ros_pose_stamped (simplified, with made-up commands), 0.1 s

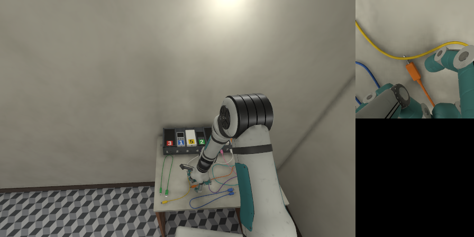R 446 148 33, -9 17 -98, 52 -84 -19, 39, tips 0 28 101, 31 -10 143, 16 22 108, -16 22 108, -31 -10 142. Base. Camera 24 197 922, 72 8 -69, 11 -99 0
pose: {position: {x: 0.4458, y: 0.1480, z: 0.0325}, orientation: {x: -0.958, y: -0.271, z: 0.023, w: 0.094}}
gripper: {position: 0.0391}
thumb: {thumb_x: 0.0000, thumb_y: 0.0283, thumb_z: 0.1007}
index: {index_x: 0.0308, index_y: -0.0099, index_z: 0.1427}
middle: {middle_x: 0.0160, middle_y: 0.0220, middle_z: 0.1080}
ring: {ring_x: -0.0163, ring_y: 0.0216, ring_z: 0.1085}
little: {little_x: -0.0311, little_y: -0.0102, little_z: 0.1423}
base: {forward: 0.0000, left: 0.0000, turn_left: 0.000}

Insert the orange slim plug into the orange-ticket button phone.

pose: {position: {x: 0.4460, y: 0.1475, z: 0.0157}, orientation: {x: -0.963, y: -0.247, z: 0.025, w: 0.106}}
gripper: {position: 0.0389}
thumb: {thumb_x: 0.0000, thumb_y: 0.0282, thumb_z: 0.1002}
index: {index_x: 0.0228, index_y: -0.0074, index_z: 0.1397}
middle: {middle_x: 0.0159, middle_y: 0.0221, middle_z: 0.1087}
ring: {ring_x: -0.0159, ring_y: 0.0223, ring_z: 0.1088}
little: {little_x: -0.0231, little_y: -0.0077, little_z: 0.1393}
base: {forward: 0.0002, left: 0.0000, turn_left: 0.001}
